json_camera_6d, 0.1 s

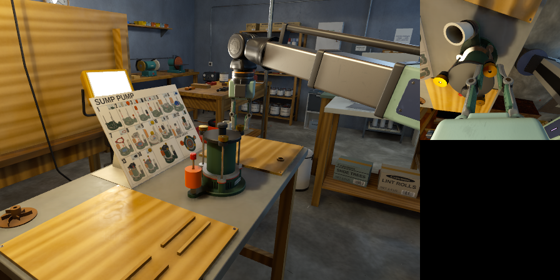R 94 -48 841, -1 95 32, 97 9 -22, 26. Base. Camera 406, 2 -95 -32
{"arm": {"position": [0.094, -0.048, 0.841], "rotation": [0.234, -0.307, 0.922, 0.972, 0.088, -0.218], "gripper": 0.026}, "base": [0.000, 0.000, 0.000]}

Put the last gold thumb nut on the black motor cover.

{"arm": {"position": [0.095, -0.050, 0.843], "rotation": [0.750, -0.202, 0.630, 0.662, 0.257, -0.705], "gripper": 0.000}, "base": [0.000, 0.000, 0.000]}
